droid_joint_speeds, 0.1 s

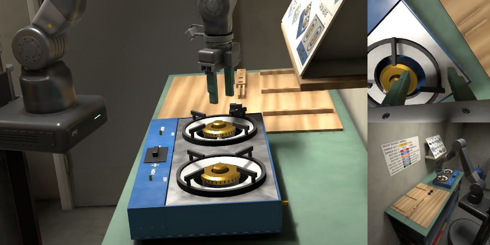R joints -3 42 82 0 56 21, 585 -38 964, -1 -1 -100, 30 95 -1, 56. Torso joints 499. Base. Camera 1037 -1394 1416, -36 87 -34, 93 35 -8

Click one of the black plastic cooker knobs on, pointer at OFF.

[-0.42, -0.07, 0.11, 0.07, -0.07, -0.22, 0.76, 0.000, 0.000, 0.000, 0.00]
